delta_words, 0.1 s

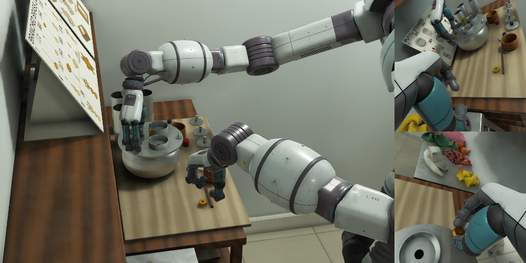R -186 1011 1589, 5 100 -5, -23 -4 -97, 17, tips 22 39 153, 33 77 154, 9 76 155. L 28 968 1276, 0 100 0, 66 0 -75, 18, tips 24 -32 133, 25 -85 135, 9 -55 93. Base. Camera 1174, 0 52 85, 100 -1 0

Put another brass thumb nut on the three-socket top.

R left 2 down 1 near 2 tipaway 0 close 15t500509498i499496499m500495498 L right 0 open 1t500499501i500499500m500500500 B500500500
